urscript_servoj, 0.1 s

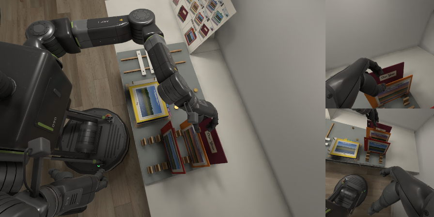R joints 131 64 -72 131 127 -102 84, 251 -191 1104, -43 22 -88, 90 -1 -44, 96, tips 15 -12 123, 23 106 124, 6 106 125, -10 40 66, -22 39 60. L joints 98 21 -78 91 52 -76 100, 619 -13 1009, 19 -46 -87, -94 -34 -3, 25, tips 15 -27 124, 24 -67 125, 7 -67 125, -10 -40 66, -21 -39 59. Torso joints 214. Base. Camera 426 -155 1592, 6 33 -94, 99 8 9
servoj([2.2918, 1.1175, -1.2588, 2.2786, 2.2137, -1.7727, 1.4612]) # right
rq_move(0) # right
set_thumb([0.015, -0.012, 0.123]) # right
set_index([0.023, 0.106, 0.124]) # right
set_middle([0.006, 0.106, 0.125]) # right
set_ring([-0.010, 0.040, 0.066]) # right
set_little([-0.022, 0.039, 0.060]) # right
servoj([1.7124, 0.3743, -1.3529, 1.5855, 0.9013, -1.3226, 1.7414]) # left
rq_move(189) # left
set_thumb([0.015, -0.027, 0.124]) # left
set_index([0.024, -0.067, 0.125]) # left
set_middle([0.007, -0.067, 0.125]) # left
set_ring([-0.010, -0.040, 0.066]) # left
set_little([-0.021, -0.039, 0.059]) # left
set_torso([0.214])
set_base([0.000, 0.000, 0.0000])

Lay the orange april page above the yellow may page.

set_middle([0.005, 0.106, 0.125]) # right
set_ring([-0.010, 0.040, 0.067]) # right
set_little([-0.021, 0.038, 0.060]) # right
servoj([1.7082, 0.3677, -1.3565, 1.5826, 0.8913, -1.3225, 1.7489]) # left
set_index([0.023, -0.067, 0.125]) # left
set_middle([0.007, -0.066, 0.125]) # left
set_ring([-0.010, -0.040, 0.065]) # left
set_base([0.000, 0.000, -0.0001])
